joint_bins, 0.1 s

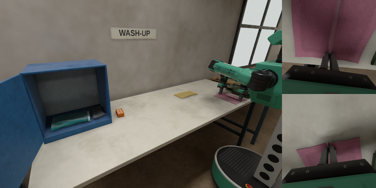R joints 67 46 -81 114 -107 89 71, 506 -187 20, 0 1 -100, -6 -100 -1, 6. L joints 95 -15 -111 107 -92 67 117, 294 -174 18, 0 1 -100, -8 -100 -1, 7. Torso joints 587. Base. Camera -249 1349 607, 79 -48 -38, -52 -85 0

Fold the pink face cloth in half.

133 125 129 127 131 136 129 19 131 131 133 131 128 128 128 4 128 128 128 128
